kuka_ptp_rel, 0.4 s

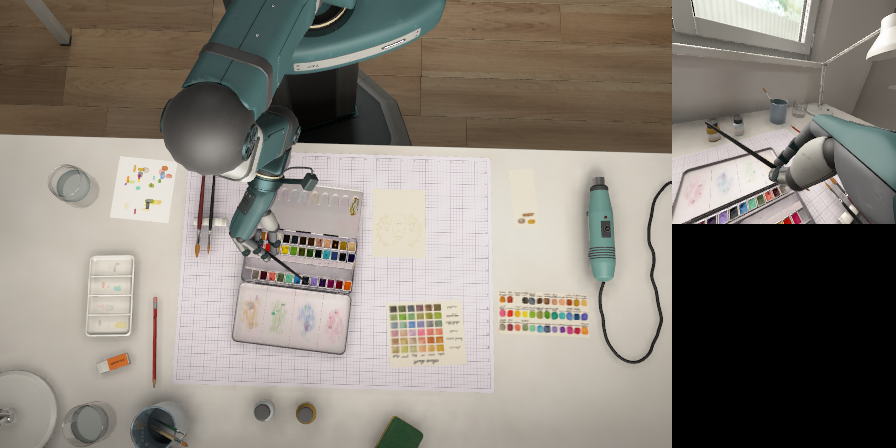R joints 35 61 146 -81 46, 383 -187 888, 58 12 -81, 33 -94 10, 0, tips 15 35 125, 16 53 126, 6 44 73. Torso joints 754. Camera 573 -121 2021, -18 6 -98, 29 96 0

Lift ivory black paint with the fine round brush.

PTP_REL {A1 -8.19, A2 2.75, A3 -0.09, A4 0.68, A5 -4.37}
